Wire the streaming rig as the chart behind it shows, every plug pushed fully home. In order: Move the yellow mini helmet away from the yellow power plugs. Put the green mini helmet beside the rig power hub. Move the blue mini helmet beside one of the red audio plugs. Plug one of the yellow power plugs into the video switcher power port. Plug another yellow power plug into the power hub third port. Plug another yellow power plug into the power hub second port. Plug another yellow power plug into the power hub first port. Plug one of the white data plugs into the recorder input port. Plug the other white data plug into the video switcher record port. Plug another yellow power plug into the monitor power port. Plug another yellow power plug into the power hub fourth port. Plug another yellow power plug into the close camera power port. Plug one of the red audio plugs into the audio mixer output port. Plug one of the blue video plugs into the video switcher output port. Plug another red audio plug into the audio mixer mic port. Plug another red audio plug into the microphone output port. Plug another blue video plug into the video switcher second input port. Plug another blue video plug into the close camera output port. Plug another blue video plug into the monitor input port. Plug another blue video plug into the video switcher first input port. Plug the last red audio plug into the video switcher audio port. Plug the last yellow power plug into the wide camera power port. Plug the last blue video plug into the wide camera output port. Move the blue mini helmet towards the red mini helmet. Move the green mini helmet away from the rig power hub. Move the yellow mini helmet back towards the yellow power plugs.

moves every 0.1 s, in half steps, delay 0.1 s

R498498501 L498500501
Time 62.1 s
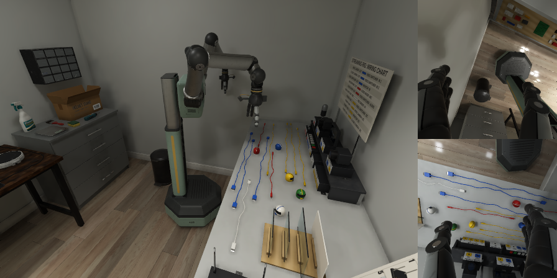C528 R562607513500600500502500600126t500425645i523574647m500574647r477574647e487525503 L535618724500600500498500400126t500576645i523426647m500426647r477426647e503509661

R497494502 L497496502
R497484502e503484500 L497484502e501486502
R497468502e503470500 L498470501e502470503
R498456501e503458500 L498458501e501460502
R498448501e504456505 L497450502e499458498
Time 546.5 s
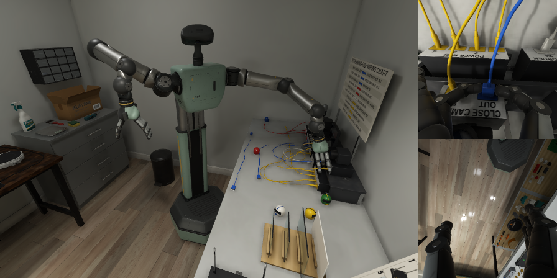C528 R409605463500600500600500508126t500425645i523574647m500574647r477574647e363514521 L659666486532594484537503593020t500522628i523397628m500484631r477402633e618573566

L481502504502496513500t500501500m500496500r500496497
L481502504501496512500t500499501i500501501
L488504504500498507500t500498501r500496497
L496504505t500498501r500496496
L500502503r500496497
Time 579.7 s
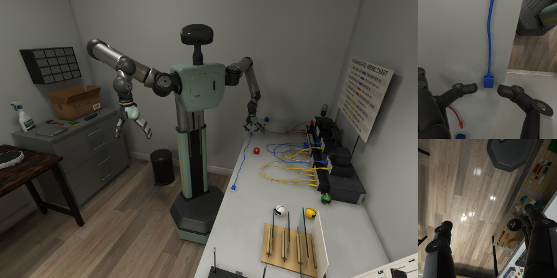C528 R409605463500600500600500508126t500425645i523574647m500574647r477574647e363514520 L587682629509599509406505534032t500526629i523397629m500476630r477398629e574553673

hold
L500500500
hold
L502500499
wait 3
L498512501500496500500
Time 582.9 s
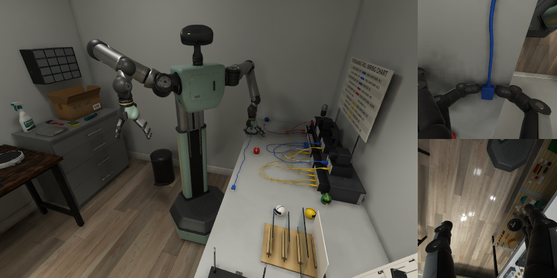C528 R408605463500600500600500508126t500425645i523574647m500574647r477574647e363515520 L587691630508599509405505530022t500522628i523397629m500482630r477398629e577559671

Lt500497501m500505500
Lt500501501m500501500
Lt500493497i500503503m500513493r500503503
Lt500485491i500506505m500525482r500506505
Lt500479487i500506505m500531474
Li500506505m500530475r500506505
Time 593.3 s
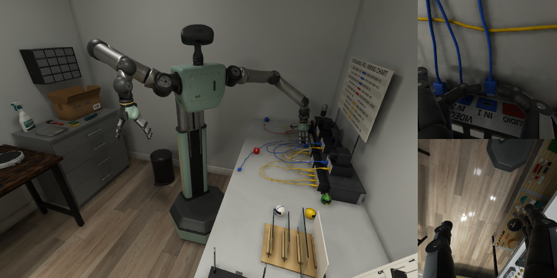C528 R409605463500600500600500508126t500425645i523574647m500574647r477574647e363514520 L677689591503597477532521592022t500523628i523399631m500483630r477400631e616573628

Lt500493500m500505500
Lm500505500r500499499
Lm500505500
Lt500497500
Lt500497500
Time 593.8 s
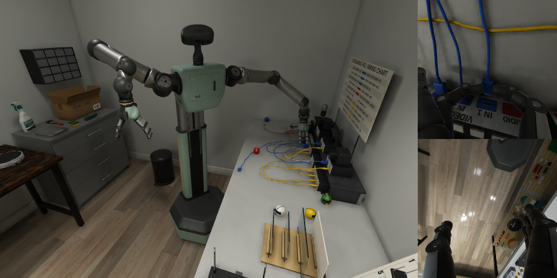C528 R409605463500600500600500508126t500425645i523574647m500574647r477574647e363514520 L677689591503597477532521592011t500517629i523398629m500488630r477397629e616573628

Lt500496500
Lt500498499i500501501m500505498r500501501
Lt500499500i500499500m500500501r500500501
Lt500499499m500501499
L500498500t500499500m500498501
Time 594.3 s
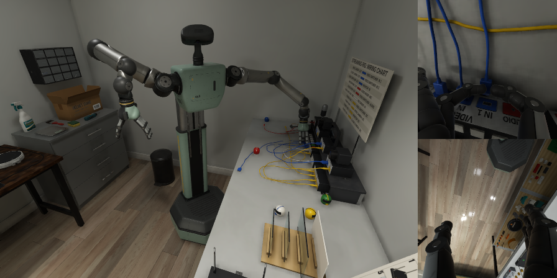C528 R409605463500600500600500508126t500425645i523574647m500574647r477574647e363514520 L677689591503597477532521592006t500514629i523397629m500491630r477397629e616573628

L504498499
L508498497r500499499
L506498495
L505498494
L508498494
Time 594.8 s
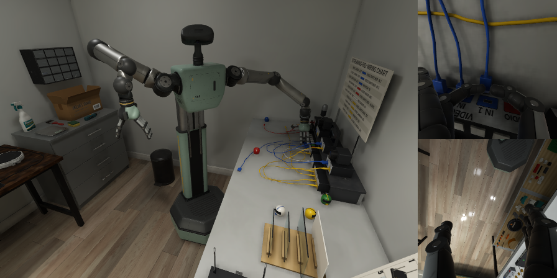C528 R409605463500600500600500508126t500425645i523574647m500574647r477574647e363514520 L679689590503597477532521592006t500513629i523399630m500489630r477399630e617574627

L509498496m500499500
L508498494
Lr500498498
L502498499
L497498502r500497497
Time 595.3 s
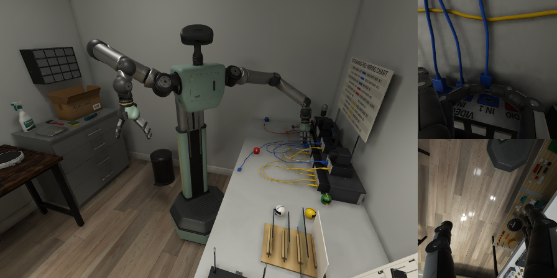C528 R409605463500600500600500508126t500425645i523574647m500574647r477574647e363514520 L680689590503597477534521592006t500513629i523399630m500489630r477399631e617575625

Lm500499501
hold
Lr500497496
hold
Lr500497496
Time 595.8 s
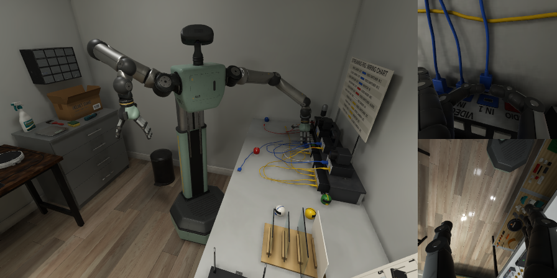C528 R409605463500600500600500508126t500425645i523574647m500574647r477574647e363514520 L680689590503597477533521592007t500513629i523399630m500489631r477399630e617575626

L498496501t500502500m500497500r500496495
L492488503t500505500m500493500r500496495
L485478503500500500500m500494500r500496494
L480476507503504500500m500497500r500496496
L477478506503510500500r500498498
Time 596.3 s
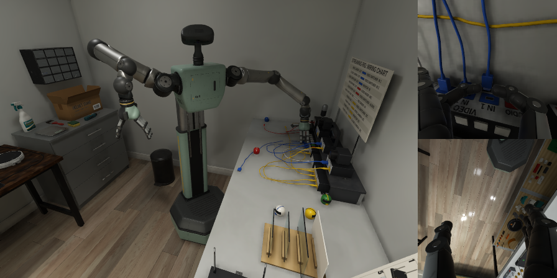C528 R409605463500600500600500508126t500425645i523574647m500574647r477574647e363514520 L678687591503597477534520592016t500517629i523399630m500483631r477399631e616572628

L480484502507522503500
L484490502511532505500
L486496498511536505500r500498498
L487498499512536503500
L484500502512532503500
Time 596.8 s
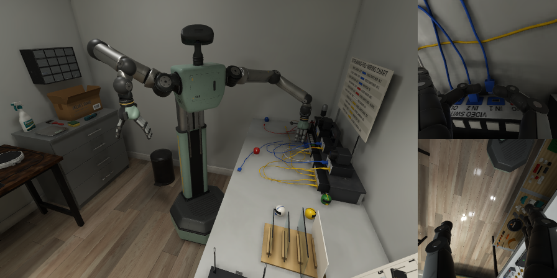C528 R409605463500600500600500508126t500425645i523574647m500574647r477574647e363514520 L674684591496599485556514582017t500518628i523399630m500483631r477400632e617571628

L482502503510528503500
L481514504507516503500
L482524503503506500500
L487528502
L494526502
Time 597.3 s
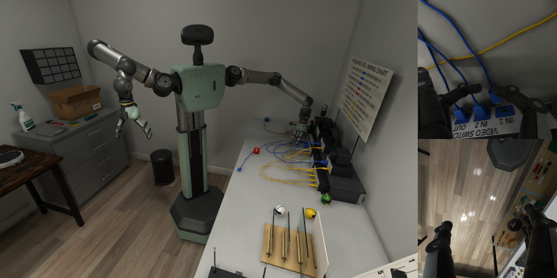C528 R409605463500600500600500508126t500425645i523574647m500574647r477574647e363514520 L669688592493599493569510572017t500518628i523399630m500483631r477400632e618574624

L496516501
hold
hold
L498496501
Lt500499501m500502500
L500498500t500495501m500505500
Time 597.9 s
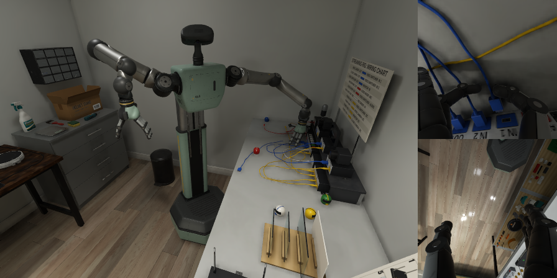C528 R409605463500600500600500508126t500425645i523574647m500574647r477574647e363514520 L669691592493599492569510572017t500518628i523399630m500483631r477400632e618576623

Lm500505500
L497496502m500505500
L494490502t500496500m500505500
L491480504t500496500m500505500
L486474508m500505500
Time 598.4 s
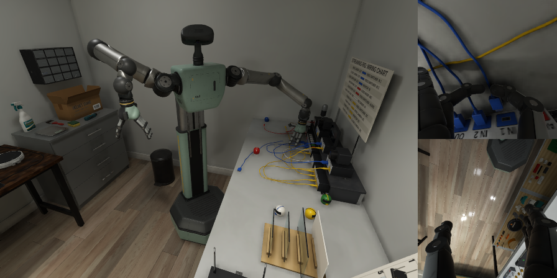C528 R409605463500600500600500508126t500425645i523574647m500574647r477574647e363514520 L669690592493599492569510572005t500513630i523399630m500490631r477400632e617575624

L475470513t500496499m500505499
L467470516t500496499m500505499
L478480511t500495499m500505500
L491492504t500498498i500499499m500503498
Lt500498498i500501501m500504498r500500499
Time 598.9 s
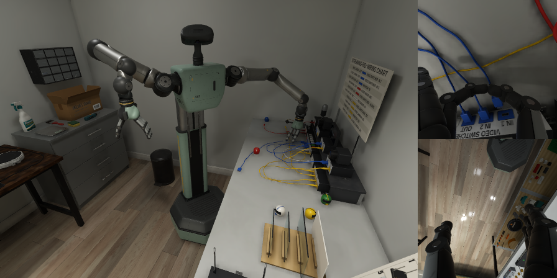C528 R409605464500600500600500508126t500425645i523574647m500574647r477574647e363514520 L663684595493599492569510572000t500509630i523399630m500495632r477400632e615568631

Lt500498498i500503502r500501501
Li500503503m500504498r500502501
Li500503502r500501500
L503500500t500499499i500501501m500503498r500500499
L511504495t500503499i500498499m500497499r500497497
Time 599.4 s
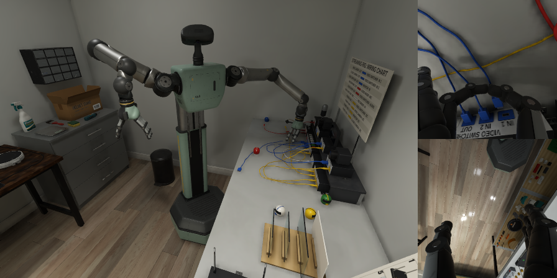C528 R409605463500600500600500508126t500425645i523574647m500574647r477574647e363514520 L663684595493599492569510572000t500509629i523403634m500495631r477404634e615568631

L517508490t500508500i500495496m500490500r500495496
L517512490t500509500i500496496m500488500
L517514493i500497497r500497498
L513516493r500497498
L509518496i500496496
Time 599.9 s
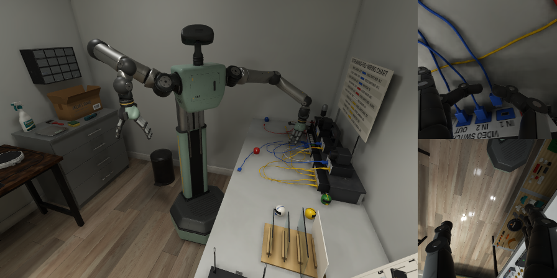C528 R409605463500600500600500508126t500425645i523574647m500574647r477574647e363514520 L668688593493599492569511572016t500517629i523401632m500484630r477399630e617573626

L504520499i500496496
L500516500
L498506501
hold
hold
hold
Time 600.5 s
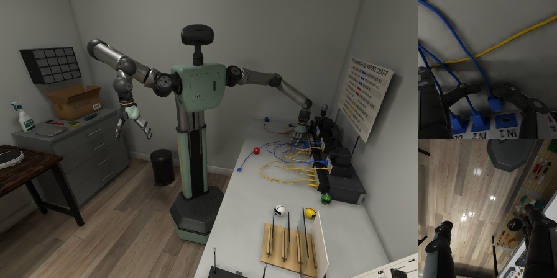C528 R409605463500600500600500508126t500425645i523574647m500574647r477574647e363514520 L669692592493599492569510572018t500519629i523400632m500483630r477397629e618576623

hold
Lt500496500i500497497m500503500
Lt500495500m500505500
hold
Lt500496500m500505500
Lt500497500m500505500
Lt500497500m500505500
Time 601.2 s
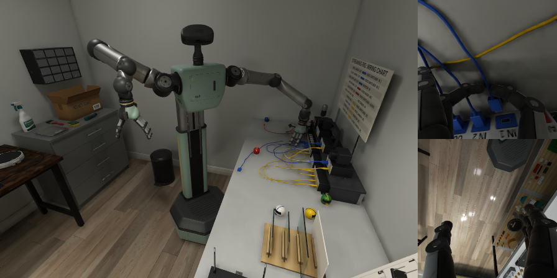C528 R409605463500600500600500508126t500425645i523574647m500574647r477574647e363514520 L669692592493599492569510572008t500514629i523401632m500488631r477397629e618576623

Lt500497500m500505500
Lt500496500m500505500
Lt500496500m500505500
Lt500496500m500506500
Lt500495499m500506499
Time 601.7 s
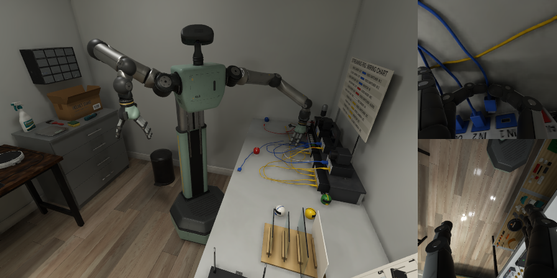C528 R409605463500600500600500508126t500425645i523574647m500574647r477574647e363514520 L669692592493599492569510572000t500510630i523401632m500493632r477397629e618576623

Lt500499499m500502498
Lt500490493i500498498m500516488r500502502
Lt500482486i500501501m500527476r500505504
Lt500477481i500504503m500534466r500508507
Li500505504m500533467
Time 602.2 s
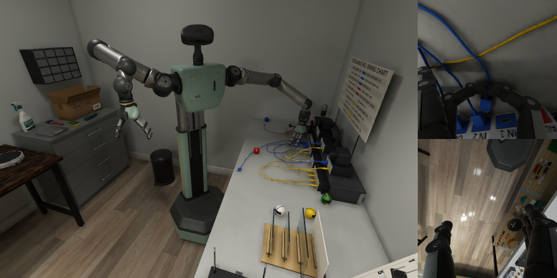C528 R409605463500600500600500508126t500425645i523574647m500574647r477574647e363514520 L669692592493599492569510572000t500509629i523402634m500495631r477400632e618576623

L498494501i500507505r500506505
L497490502r500507505
L495484504i500506504
L489476505i500506504r500504503
L480470510i500506504r500504502
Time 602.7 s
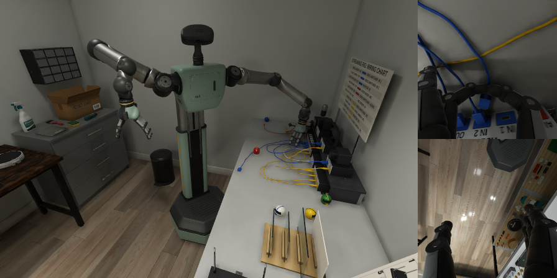C528 R409605463500600500600500508126t500425645i523574647m500574647r477574647e363514520 L669689592493599493569510572000t500509629i523409639m500495631r477410639e617575624

L471468514i500506503
L473472514r500502501
L484486509i500503501r500504502
Li500504502r500505503
Li500505503
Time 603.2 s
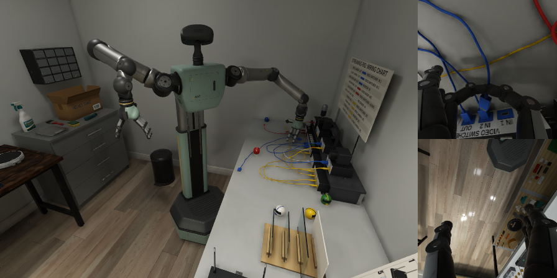C528 R409605463500600500600500508126t500425645i523574647m500574647r477574647e363514520 L663684595493599492569510572000t500509629i523417642m500495631r477415642e615568632

Li500505502r500504502
Lr500502501
L498496501
L497496502500498500500r500501500
L484494509502490499500
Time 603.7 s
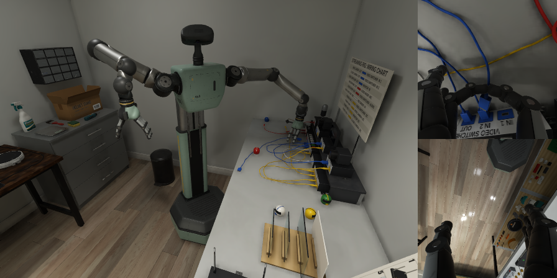C528 R409605463500600500600500508126t500425645i523574647m500574647r477574647e363514520 L664684595493599492569510572000t500509629i523422645m500495631r477419644e615568631

L470490519502482499500r500501500
L460488526502476499500r500502501
L452488529502472499500
L451490531500472497500
L451494531500472497500
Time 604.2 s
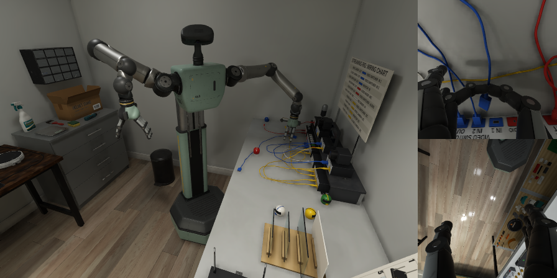C528 R409605463500600500600500508126t500425645i523574647m500574647r477574647e363514520 L654681601495600493553509585000t500509629i523422645m500495631r477422645e612560638

L449498532502470499500
L449502529502470499500
L451506531502472499500
L452512529502474499500
L457524529502480499500
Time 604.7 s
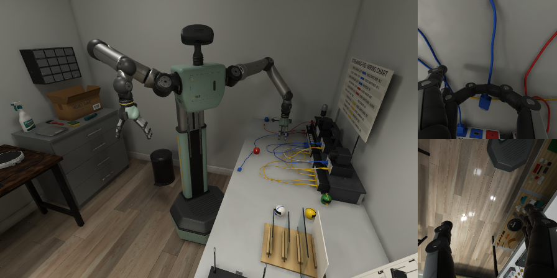C528 R409605463500600500600500508126t500425645i523574647m500574647r477574647e363514520 L641682609498600494527506596000t500509629i523422645m500495631r477422645e607551645

L463532524502486499500
L474532516
L485526511
L494514505
L495506504i500501501
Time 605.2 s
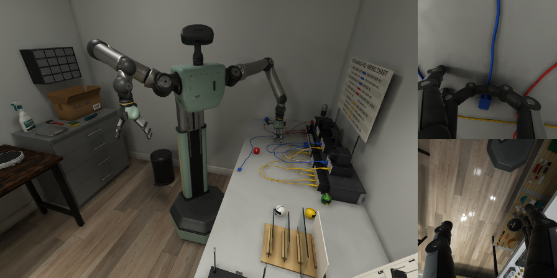C528 R409605463500600500600500508126t500425645i523574647m500574647r477574647e363514520 L634690613499600494518506598000t500509629i523421644m500496631r477421645e606552645

hold
hold
hold
Li500502501m500532468r500501500
Lt500486488i500496498m500523479r500497498
Lt500502496i500491495m500501494r500490494
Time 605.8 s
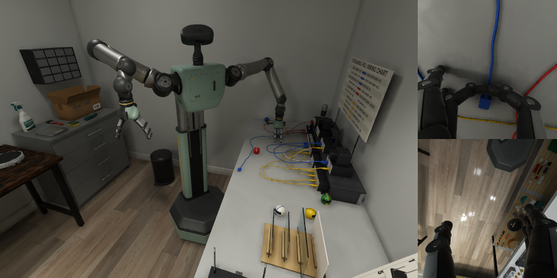C528 R409605463500600500600500508126t500425645i523574647m500574647r477574647e363514520 L634690614499600493518507598000t500509629i523420644m500496631r477420644e606552645

Lt500515499i500487492m500483499r500482488
Lt500517501i500489493m500480500r500487492
Lt500518502i500485489m500480502r500488492
Lt500509501i500490492m500491501r500493495
Lt500503500i500492494r500495496
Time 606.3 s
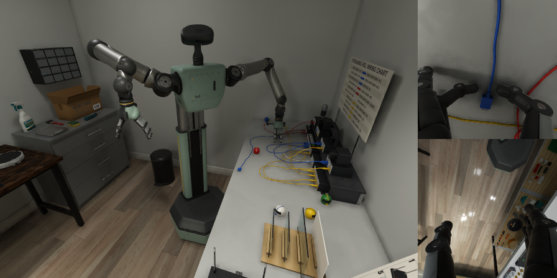C528 R409605463500600500600500508126t500425645i523574647m500574647r477574647e363514520 L634691614499600494519506598031t500525629i523403633m500476630r477401632e607552645

Lm500501500
Lt500499500
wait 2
L498496501
L498486501
L500474500
